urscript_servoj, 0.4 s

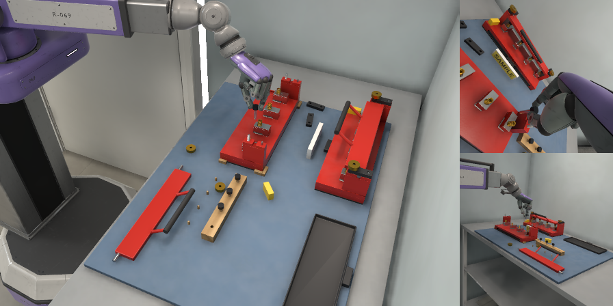R joints -19 90 76 -27 -56 16, 696 156 171, 6 -29 -95, 99 12 3, 0, tips 16 39 121, 16 64 122, 7 33 70, -8 29 65, -17 31 57. Torso joints 668. Base. Camera 1029 -627 820, -33 64 -69, 89 46 0
servoj([-0.3402, 1.5629, 0.076, -0.4630, -0.9709, 0.2745])
rq_move(255)
set_thumb([0.016, 0.039, 0.121])
set_index([0.016, 0.064, 0.122])
set_middle([0.007, 0.033, 0.070])
set_ring([-0.008, 0.029, 0.065])
set_little([-0.017, 0.031, 0.057])
set_torso([0.668])
set_base([0.000, 0.000, 0.0000])

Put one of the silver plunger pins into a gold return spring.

servoj([-0.4335, 1.5081, 0.094, -0.5447, -0.9857, 0.4409])
rq_move(254)
set_thumb([0.017, 0.047, 0.118])
set_index([0.017, 0.056, 0.121])
set_middle([0.007, 0.033, 0.071])
set_ring([-0.008, 0.029, 0.063])
set_little([-0.016, 0.031, 0.058])
set_base([0.000, 0.000, 0.0001])
